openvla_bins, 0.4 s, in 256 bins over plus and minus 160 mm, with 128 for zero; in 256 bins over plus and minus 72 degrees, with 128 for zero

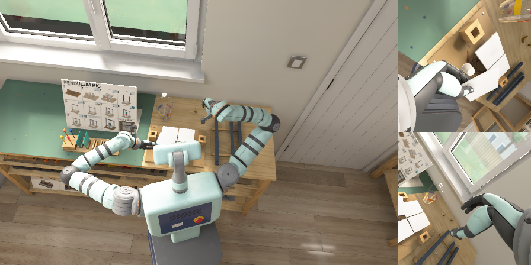R 36 -99 1318, -12 39 91, -26 -90 35, 50, tips 13 8 105, 20 70 105, 5 71 106. L -225 69 1541, 98 2 19, 18 -39 -90, 2, tips 13 -31 104, 20 -44 106, 6 -46 104. Base. Camera 1486, 7 -53 -84

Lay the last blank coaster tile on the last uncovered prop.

128 128 128 128 128 128 158 128 128 128 128 128 128 128 128 128 133 149 161 116 128 106 0 128 128 128 128 128 128 128 128 128 128 128 128
